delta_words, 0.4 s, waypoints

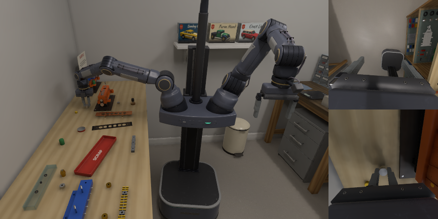R -561 662 1316, 0 100 0, 99 0 10, 22. L 416 376 672, 0 100 0, -100 0 7, 110. Base. Camera 697, 0 47 88, 100 -1 0

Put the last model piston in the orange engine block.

R right 69 up 105 away 98 tipaway 0 close 8 L right 1 tipaway 0 B500500500
